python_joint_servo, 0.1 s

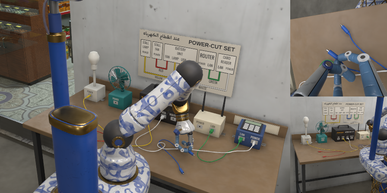R joints 53 43 55 121 115 -68 160, 397 -154 62, -19 -38 -91, 40 81 -42, 14, tips 0 28 100, 9 1 135, -8 1 135. Torso joints 534. Base. Camera -720 -562 894, 78 46 -43, 52 -85 4
arm.servo_j([0.932, 0.757, 0.963, 2.110, 2.001, -1.182, 2.785])
arm.gripper.move(0.014)
arm.move_thumb(0.000, 0.028, 0.100)
arm.move_index(0.009, 0.001, 0.135)
arm.move_middle(-0.008, 0.001, 0.135)
torso.move(0.534)
base.move(0.000, 0.000, 0.000)

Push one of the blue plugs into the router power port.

arm.servo_j([0.932, 0.760, 1.015, 2.106, 1.917, -1.172, 2.589])
arm.gripper.move(0.000)
arm.move_index(-0.002, 0.000, 0.128)
arm.move_middle(0.002, 0.000, 0.128)
torso.move(0.533)
